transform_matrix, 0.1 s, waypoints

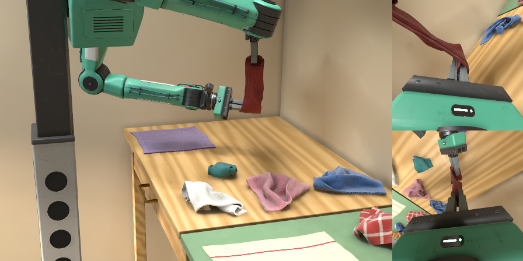R 577 111 488, 3 -3 -100, 47 88 -2, 6. L 565 113 317, 88 -46 -10, -34 -48 -81, 4. Base. Camera -136 -1748 846, 25 92 -30, 97 -26 0
right matrix: -0.884 0.467 0.028 0.577 0.466 0.884 -0.034 0.111 -0.041 -0.017 -0.999 0.488; gripper: 0.006
left matrix: -0.325 -0.339 0.883 0.565 -0.749 -0.478 -0.459 0.113 0.578 -0.810 -0.099 0.317; gripper: 0.004
base: 0.000 0.000 0.000

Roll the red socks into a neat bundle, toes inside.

right matrix: -0.883 0.469 0.022 0.577 0.468 0.883 -0.030 0.112 -0.033 -0.016 -0.999 0.484; gripper: 0.004
left matrix: -0.412 -0.237 0.880 0.564 -0.848 -0.253 -0.465 0.113 0.333 -0.938 -0.097 0.316; gripper: 0.003
